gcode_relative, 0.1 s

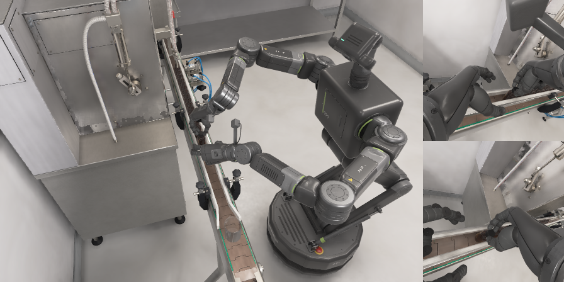R 598 -120 989, 1 0 -100, 79 -62 0, 15, tips 14 31 124, 24 60 126, 6 62 125, -10 40 61, -21 40 56. L 595 -36 994, 0 -81 -59, -100 0 0, 74, tips 15 -2 125, 24 -91 126, 7 -91 125, -9 -40 66, -22 -39 60. Camera 757 784 1884, -15 -68 -72, -97 26 -4

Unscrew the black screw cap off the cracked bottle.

T1 G91 G1 X0.0 Y0.0 Z0.0 A0.0 B0.0 C0.0 S0.0
T1 M100 (thumb) 0.1 -1.4 0.8
T1 M100 (index) 0.1 0.9 0.1
T1 M100 (middle) 0.9 1.1 0.3
T1 M100 (little) -0.1 1.0 -0.5
T2 G91 G1 X0.0 Y0.0 Z0.0 A0.0 B0.0 C0.0 S73.8
